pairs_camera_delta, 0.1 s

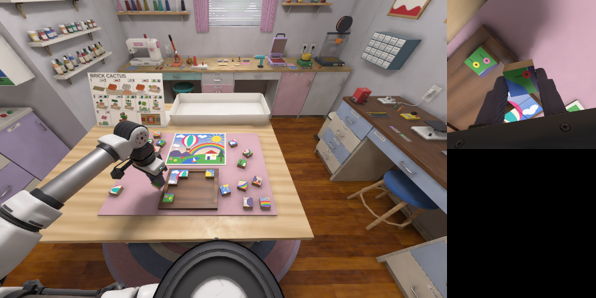R -247 117 579, 0 70 71, -89 -33 32, 35. Base. Camera 580, 0 -71 -71

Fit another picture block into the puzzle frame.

position x=+33 y=+12 z=-12 rotation rx=+0.0 ry=+18.7 rz=+18.8 grip=-5 | base forward=+0 left=+0 turn_left=+0.0
